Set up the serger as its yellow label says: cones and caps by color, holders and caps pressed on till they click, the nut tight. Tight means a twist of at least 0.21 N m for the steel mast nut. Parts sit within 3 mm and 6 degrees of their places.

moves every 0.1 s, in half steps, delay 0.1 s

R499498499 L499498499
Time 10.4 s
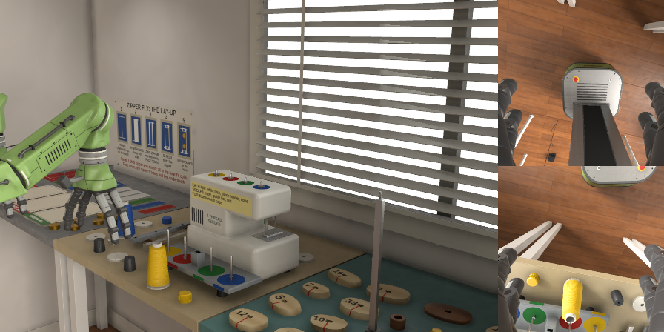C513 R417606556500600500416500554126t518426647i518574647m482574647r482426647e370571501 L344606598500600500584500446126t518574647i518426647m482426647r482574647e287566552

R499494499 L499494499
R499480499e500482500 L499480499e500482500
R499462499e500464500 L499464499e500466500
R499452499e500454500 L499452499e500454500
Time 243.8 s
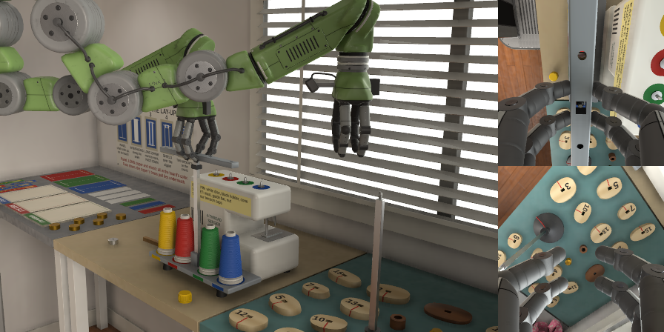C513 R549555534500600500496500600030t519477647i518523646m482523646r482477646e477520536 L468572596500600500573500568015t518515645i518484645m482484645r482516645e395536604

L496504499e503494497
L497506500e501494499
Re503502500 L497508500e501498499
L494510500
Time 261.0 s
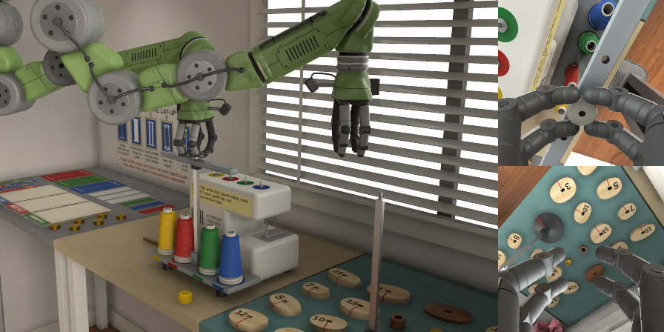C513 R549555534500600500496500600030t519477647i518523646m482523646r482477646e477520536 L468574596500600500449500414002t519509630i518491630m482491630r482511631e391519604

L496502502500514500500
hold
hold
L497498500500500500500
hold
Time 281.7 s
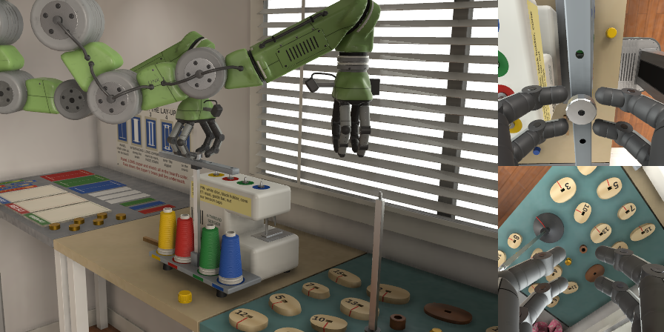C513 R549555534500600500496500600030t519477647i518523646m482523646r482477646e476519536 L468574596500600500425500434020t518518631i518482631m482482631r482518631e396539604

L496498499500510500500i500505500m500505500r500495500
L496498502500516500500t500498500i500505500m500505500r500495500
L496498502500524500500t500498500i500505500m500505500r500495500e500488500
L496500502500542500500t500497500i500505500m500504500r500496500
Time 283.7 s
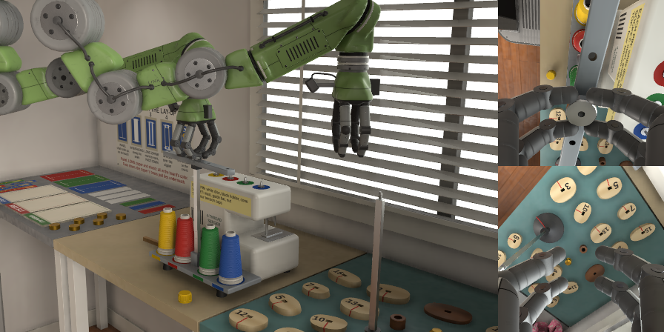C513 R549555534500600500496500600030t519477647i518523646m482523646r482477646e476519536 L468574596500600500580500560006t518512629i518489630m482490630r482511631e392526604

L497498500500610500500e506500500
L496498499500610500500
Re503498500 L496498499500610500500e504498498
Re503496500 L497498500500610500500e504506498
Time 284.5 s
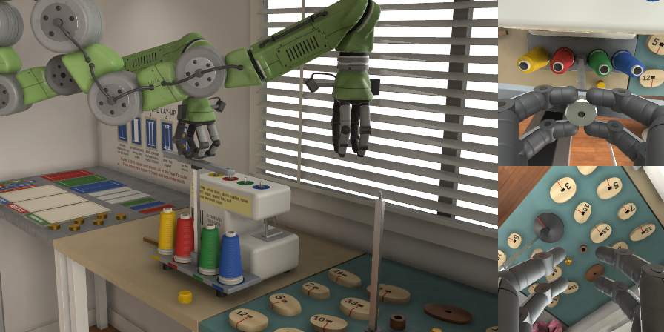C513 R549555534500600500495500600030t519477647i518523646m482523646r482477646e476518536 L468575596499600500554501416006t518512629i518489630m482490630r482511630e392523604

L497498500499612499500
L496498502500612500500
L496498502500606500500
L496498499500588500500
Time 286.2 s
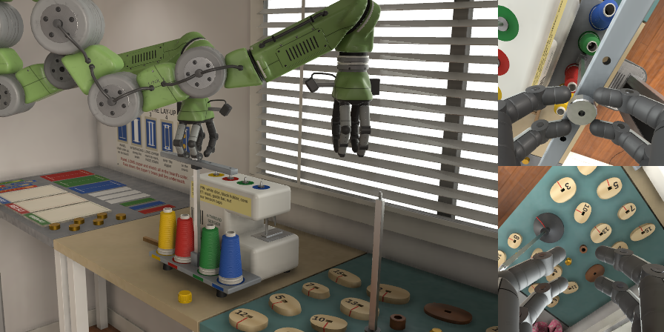C513 R549555534500600500496500600030t519477647i518523646m482523646r482477646e476518536 L468574596500600500472500404024t518520631i518481631m482481630r482519631e391522604

L497498500500402500500i500499500m500499500r500501500
L497498500500396500500
L497498500501394499500
L496498499501394499500
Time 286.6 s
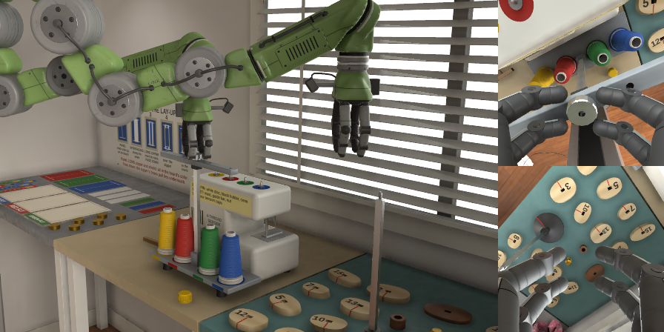C513 R549555534500600500496500600030t519477647i518523646m482523646r482477646e476518536 L468574596500600500546501411025t518521631i518480631m482480630r482520631e392526604

L494498500500394500500
L494498500499392499500
L497498500500394500500
L497498500500394500500
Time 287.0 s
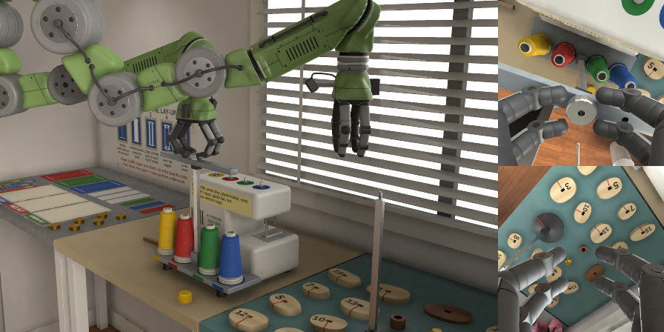C513 R549555534500600500496500600030t519477647i518523646m482523646r482477646e476518536 L468574596500600500596500472025t518521631i518480631m482480630r482520631e393531604

L497498500500394500500e506510500
L497500500500394500500
L497498500500394500500e506504497
L496498502501394499500e503500497
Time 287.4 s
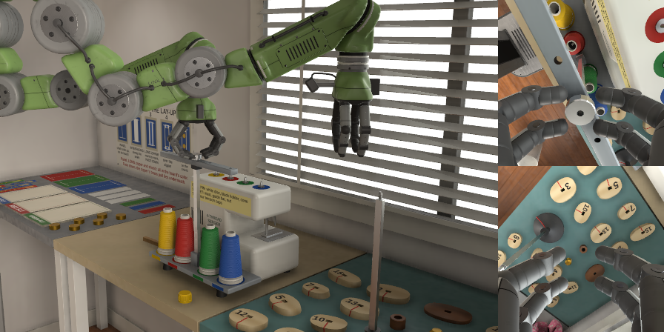C513 R549555534500600500496500600030t519477647i518523646m482523646r482477646e476518536 L468574596500600500587500550025t518521631i518480631m482480630r482520631e394534604

L494498500501392499500e503498497
L496498499500392500500e504498498
L497498500499394499500e506498500
L497500500499394499500e504500498
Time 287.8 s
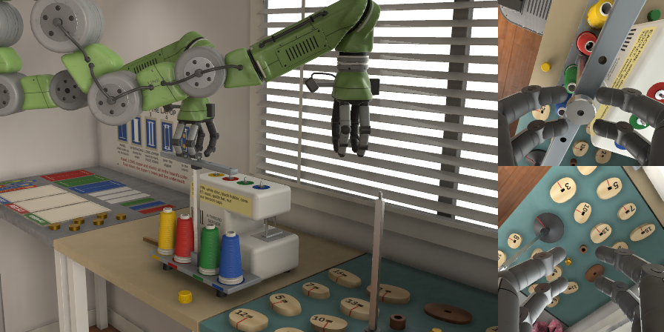C513 R549555534500600500496500600030t519477647i518523646m482523646r482477646e476518536 L468574596500600500524500597025t518521631i518480631m482480630r482520631e394533604

L497498500500394500500e503498500
L497498500500394500500e506498497
L496498502500394500500e503500500
L496498502500392500500e503500500
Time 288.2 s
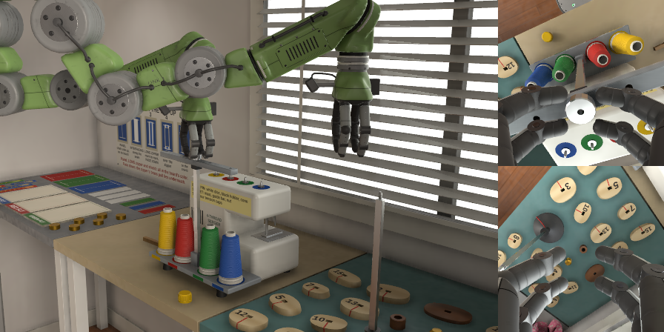C513 R549555534500600500496500600030t519477647i518523646m482523646r482477646e476518536 L468574596500600500447500585025t518521631i518480631m482480630r482520631e394533604

L497498500500392500500e503500500
L496500499500394500500e503500500
L496498499501394499500e501500501
L497498500500394497500e503500500
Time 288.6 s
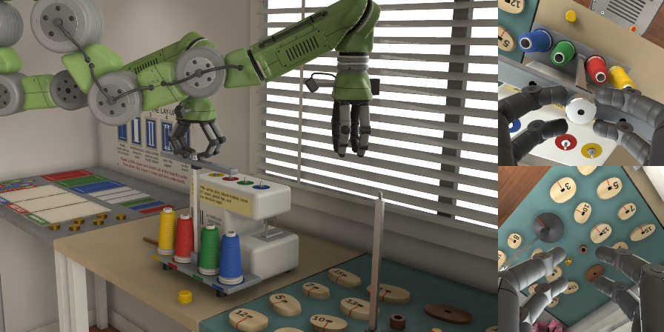C513 R549555534500600500496500600030t519477647i518523646m482523646r482477646e476518536 L468574596500600501402499521025t518521631i518480631m482480630r482520631e394533604

L497498500499394499500
L496498502500394500500
L496498502500396500500
L496500499500410500500
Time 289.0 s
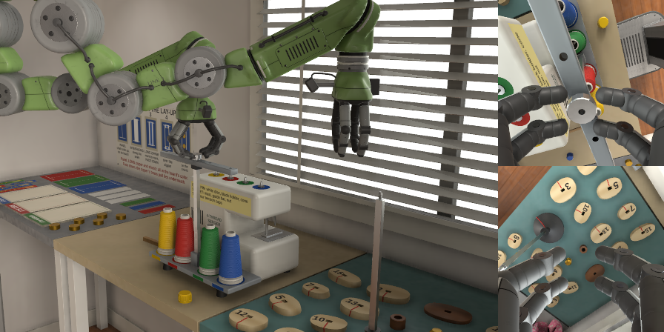C513 R549555534500600500496500600030t519477647i518523646m482523646r482477646e476518536 L468574596500600500417500445025t518521631i518480631m482480630r482520631e395536604

L496500499500432500500
L497498500501462499500
hold
L494498500
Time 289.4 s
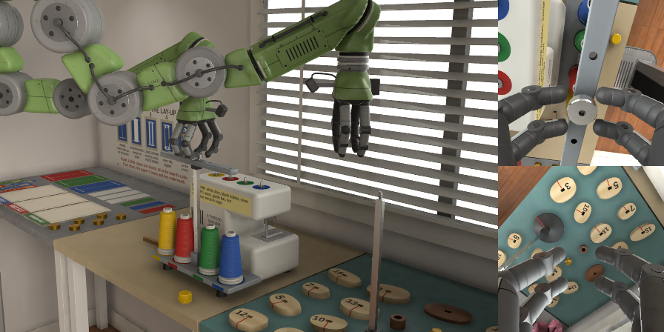C513 R549555534500600500496500600030t519477647i518523646m482523646r482477646e476518536 L468574596500600501439501421025t518521631i518480631m482480630r482520631e396538603

hold
Lt500496499i500503500m500502500r500497500
L497498500499500499500t500494499i500505500m500505500r500495500
L497498500497502500500i500505500r500495500
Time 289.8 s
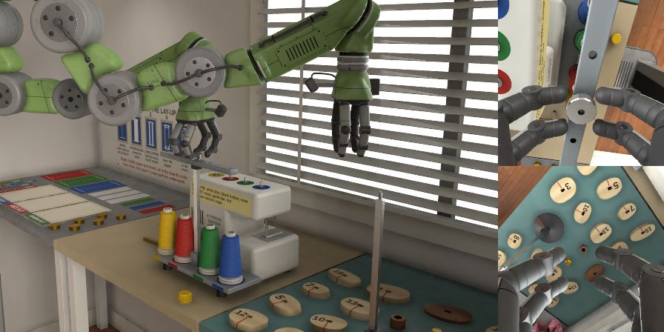C513 R549555534500600500496500600030t519477647i518523646m482523646r482477646e476518536 L468574596500600500439500421020t518517631i518482631m482481630r482518631e396539604

L494500500i500505500m500505500r500495500
L494498500500506500500t500498500i500505500m500505500r500495500
L497498500500510500500t500498500i500505500m500505500r500495500
L497498500500516500500t500497500i500504500m500505500r500495500
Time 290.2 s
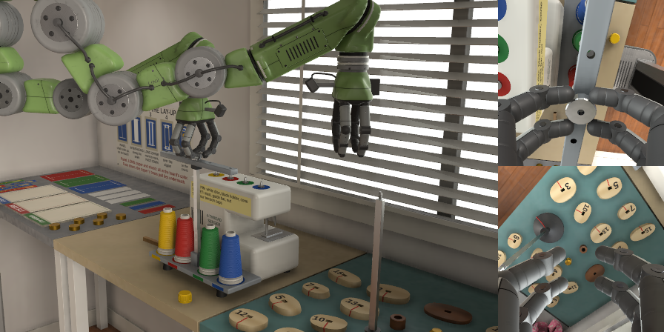C513 R549555534500600500496500600030t519477647i518523646m482523646r482477646e476518536 L468574596500600500435500424010t518514630i518487631m482487630r482513631e396538604

L496500502500528500500t500497500i500503500
L494502500500540500500t500501500i500501499m500501500r500499499
L496502502501554499500t500498498i500507496m500506497r500493496
L497500500499562499500t500494496i500513492m500511493r500487492
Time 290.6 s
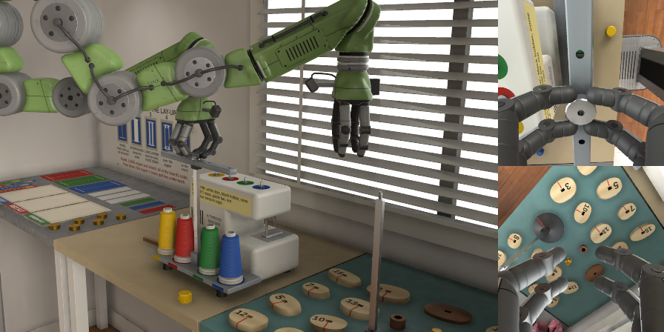C513 R549555534500600500496500600030t519477647i518523646m482523646r482477646e476518536 L468574596500600500416500446007t518513630i518489630m482490630r482510630e395537604

L496500499500556500500t500491494i500516490m500514491r500485490
L496498499500542500500
Re503502500 L496498499500522500500t500489494i500517490m500515491r500484490e500488500
hold
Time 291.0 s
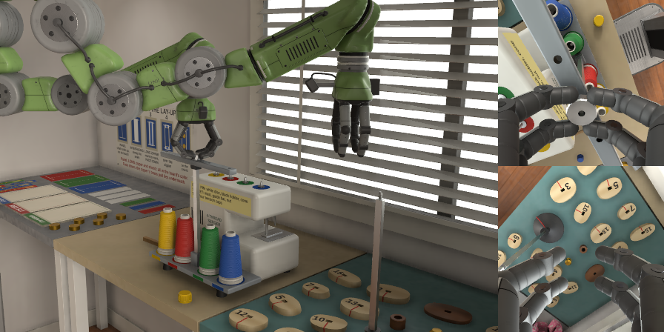C513 R549555534500600500495500600030t519477647i518523646m482523646r482477646e476518536 L468574596500600500403500475007t518512630i518490630m482490630r482510630e394535604

hold
hold
L496500502500514500500
L497500503501528499500
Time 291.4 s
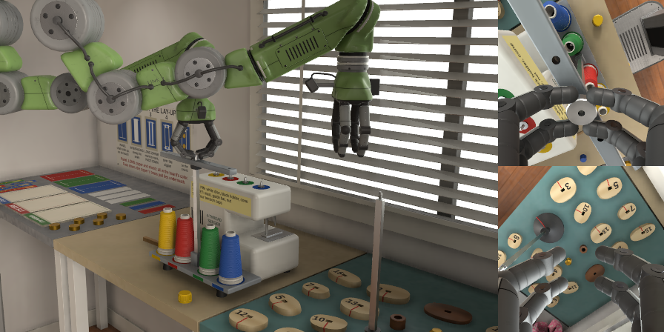C513 R549555534500600500496500600030t519477647i518523646m482523646r482477646e476518536 L468574596500600500402500479006t518512630i518490631m482490630r482510631e394535604

L499500501501540499500
L497500500500550500500
L496500499500556500500
L496500502500556500500
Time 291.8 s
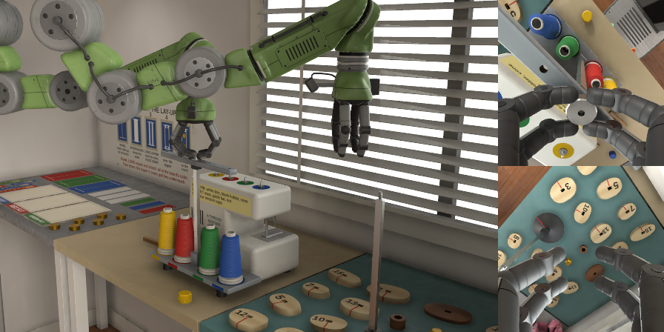C513 R549555534500600500496500600030t519477647i518523646m482523646r482477646e476518536 L468574596500600500401500514006t518512630i518489631m482490630r482510631e394534604

L496500502500556500500
L496500502501554499500
L496500499501554499500
L497500500500556500500
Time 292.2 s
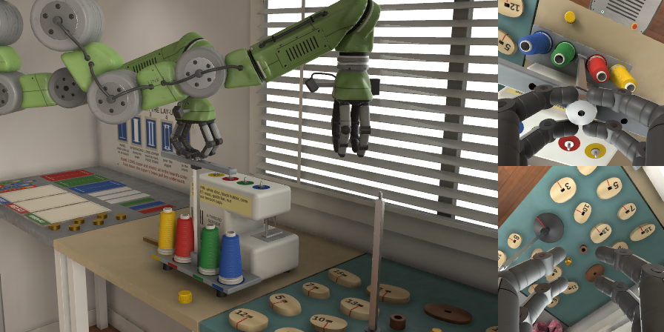C513 R549555534500600500496500600030t519477647i518523646m482523646r482477646e476518536 L468574596501600500415501553006t518512630i518489631m482490630r482510631e393532604

L497500500500556500500
L497500500500554500500
L497500500500554500500
L496500502501556499500
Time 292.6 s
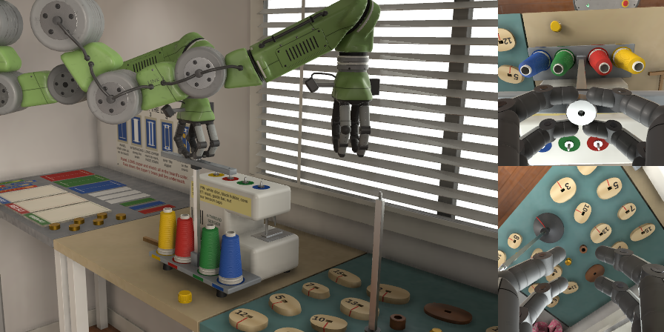C513 R549555534500600500496500600030t519477647i518523646m482523646r482477646e476518536 L468574596500600499444500583006t518512630i518490631m482490630r482510631e393530604

L496500502501556499500
L496500499500554500500
L497500500500554500500
L497500500500556500500
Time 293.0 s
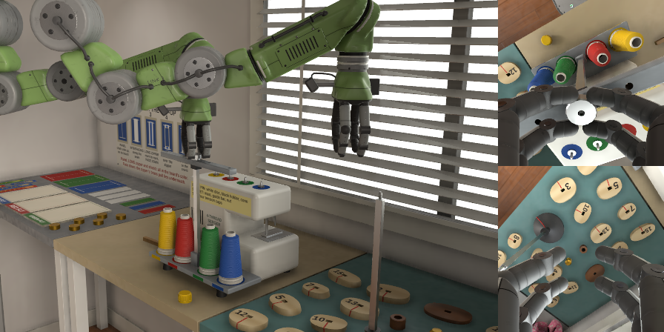C513 R549555534500600500496500600030t519477647i518523646m482523646r482477646e476518536 L468574596500600500483500598006t518512630i518490631m482490630r482510631e392528604

L497500500501556499500
L496500502501556499500e501502499
L496500502500554500500
L497500500500554500500
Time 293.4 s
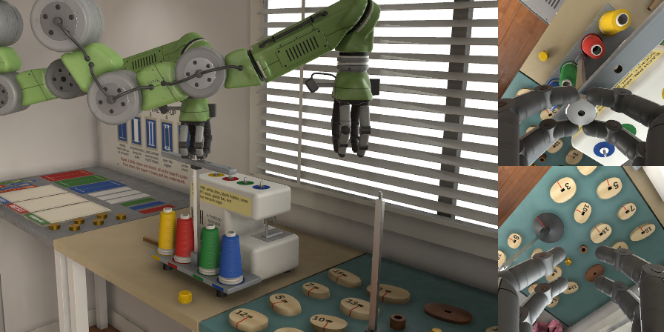C513 R549555534500600500496500600030t519477647i518523646m482523646r482477646e476518536 L468574596500600500525500597006t518512630i518490631m482490630r482510631e392527604

L497500500500556500500e503500500
L497500500500556500500
L497500500500556500500
L496500502500556500500
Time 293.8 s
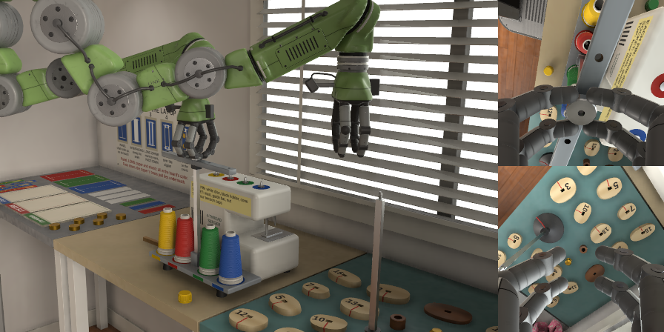C513 R549555534500600500496500600030t519477647i518523646m482523646r482477646e476518536 L468574596500600500562500578006t518512630i518489631m482490630r482510631e392526604

L496500502501556499500
L497500500500554497500
L497500500500554500500
L496500502500556500500
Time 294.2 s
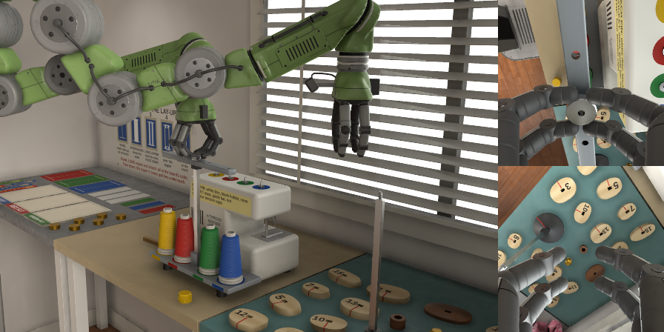C513 R549555534500600500496500600030t519477647i518523646m482523646r482477646e476518536 L468574596500600500588500547006t518512630i518489631m482491630r482510631e392524604

L497500500500556500500
L497500500500556500500
L497500500500556500500t500491495i500516490r500485491
L499500501499558499500t500492495i500516491m500512492r500488492
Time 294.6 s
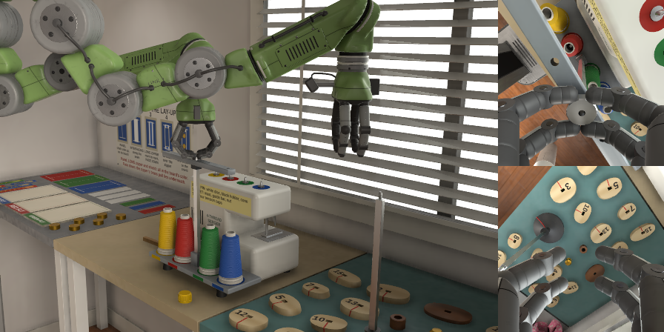C513 R549555534500600500496500600030t519477647i518523646m482523646r482477646e476518536 L468575596500600500600500508006t519511630i518489631m482493630r482507629e391522604

L499500501499558499500t500493496i500515492m500510493r500490494
L497498500500488500500t499495496i500514492m500507494
L497498500t499494497i500517492m500509494r500488494
hold
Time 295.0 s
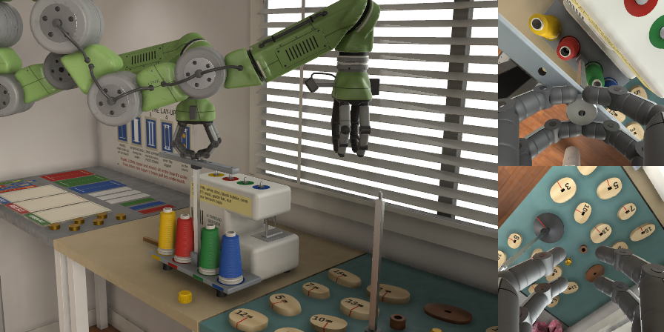C513 R549555534500600500496500600030t519477647i518523646m482523646r482477646e476518536 L468575596500600501600500502003t519508629i518489631m482495630r482507629e391522604

hold
hold
L497500500499512499500t499495497i500514493m500507495r500490496
Re503498500 L497500500499524499500t499497498i500512494m500505496r500492497e504510501
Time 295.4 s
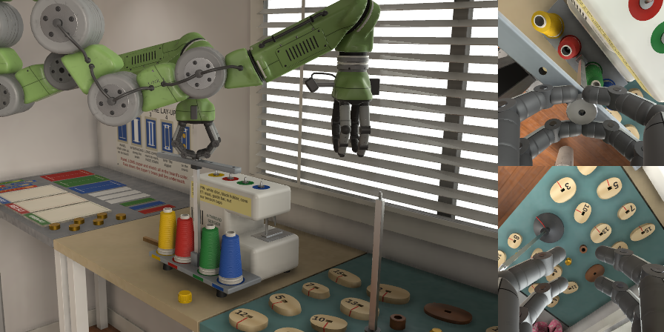C513 R549555534500600500496500600030t519477647i518523646m482523646r482477646e476518536 L468574596500600501600500498003t519508630i518489632m482495630r482507630e391522604

L497500500497526500500t499498498i500510495m500503497r500493498
L497500500497522500500t499499499i500509496m500502498r500495499
L497500500499514499500m500501498
Li500508497m500500499r500496499
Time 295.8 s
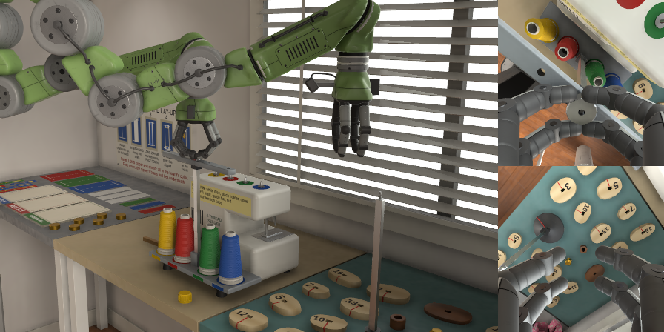C513 R549555534500600500496500600030t519477647i518523646m482523646r482477646e476518536 L468574596500600500599500483003t519507630i518489632m482496631r482507630e391523604

L497500500500502500500t499501500
Li500507497r500497500
Lm500499499
L497500500500506500500
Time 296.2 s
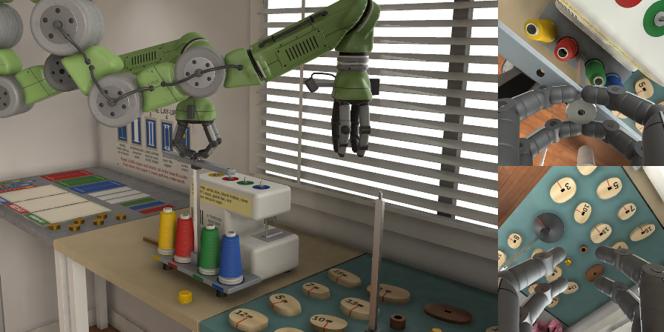C513 R549555534500600500496500600030t519477647i518523646m482523646r482477646e476518536 L468574596500600500599500483003t519507630i518488632m482496631r482507630e391522604

L497500500500526500500
L496500502499548499500
L496500502499554499500i500503498m500496500r500501500
L497500500500548500500i500507497m500499500r500496499
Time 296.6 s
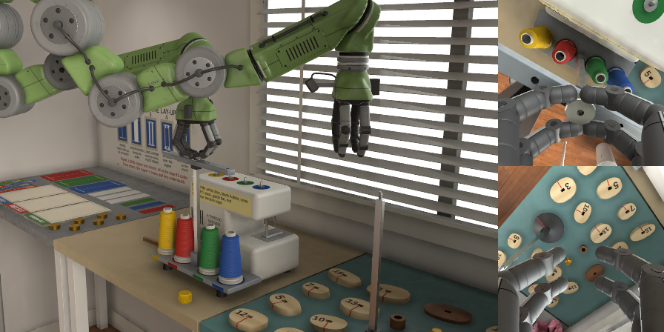C513 R549555534500600500496500600030t519477647i518523646m482523646r482477646e476518536 L468575596500600499590500457001t519506629i518488632m482497629r482509631e391521604

L497500500501530499500
hold
Lr500495499
hold
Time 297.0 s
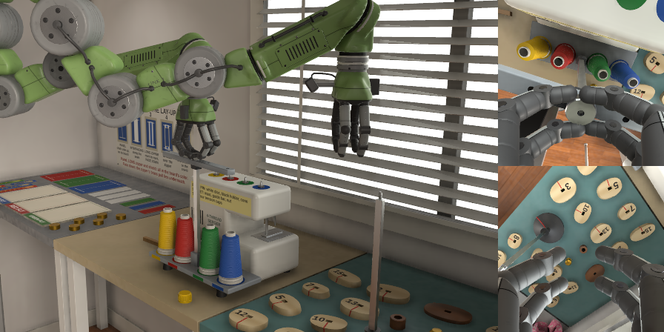C513 R549555534500600500496500600030t519477647i518523646m482523646r482477646e476518536 L468575596500600500585500447001t519506629i518488633m482498629r482510632e391521604

Lm500497501
Lt499506501i500503498m500493501r500499499
Re503498500 L497498500499500501500t499511502i500496498m500486502r500506499e506510500
Lt499515503i500491498m500482502r500511499
L497496500499502499500t499517503i500490498m500480502r500510499
Lt499519505i500492500m500478504
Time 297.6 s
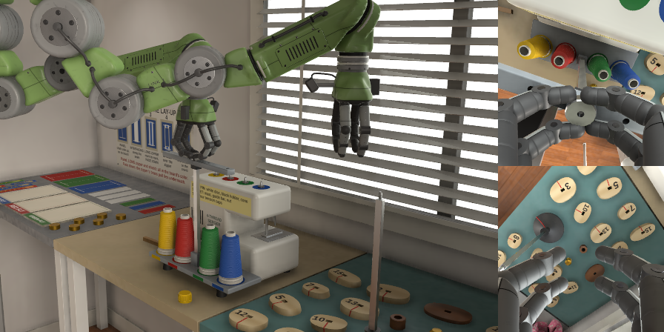C513 R549555534500600500496500600030t519477647i518523646m482523646r482477646e476518536 L468575596500600500586501449007t519507627i518484631m482495627r482516631e391523604

Lt499520505i500497500m500476504
Lt500511502m500485503
Lt500499499m500499500
Lt500495498m500505500
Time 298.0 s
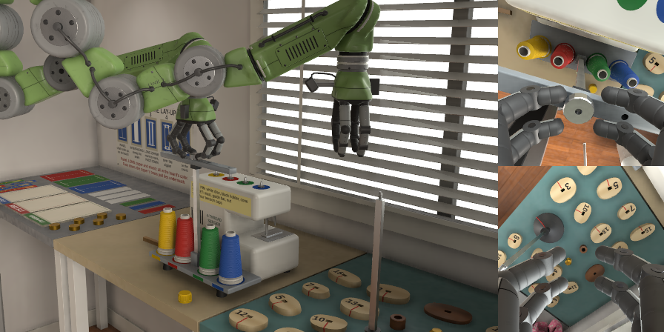C513 R549555534500600500496500600030t519477647i518523646m482523646r482477646e476518536 L468574596500600500585500447032t518527632i518479630m482473631r482521631e391522604

L497500500t500495499
hold
hold
Lt500499500
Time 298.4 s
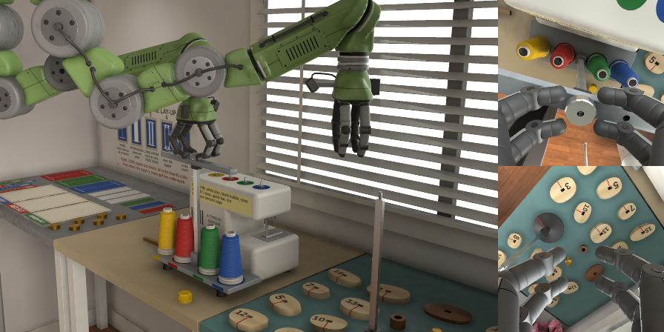C513 R549555534500600500496500600030t519477647i518523646m482523646r482477646e476518536 L468575596500600500585500447027t518522631i518479630m482478631r482521631e391522604

hold
hold
L497496500t500505500i500495500m500495500r500506500
L497492500t500509500i500492500m500492500r500509500
L497486500t500508500i500492500
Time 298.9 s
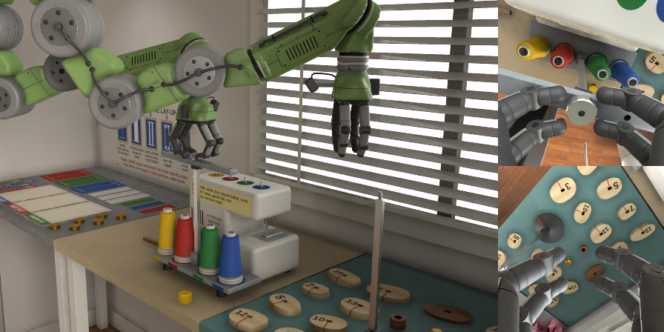C513 R549555534500600500496500600030t519477647i518523646m482523646r482477646e476518536 L468574596500600500585500447030t518523631i518477631m482477631r482523631e391522604

L494480500
L491468497500498500500
L489458492500496500500
L481458485500494500500
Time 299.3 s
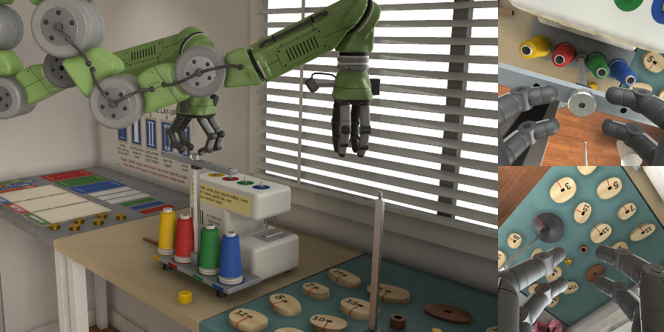C513 R549555534500600500496500600030t519477647i518523646m482523646r482477646e476518536 L467569596500600500585500448043t518530631i518471631m482471631r482529631e391519604

L476468482500492500500
L480478483500492500500
L487486490501494501500
L493494496
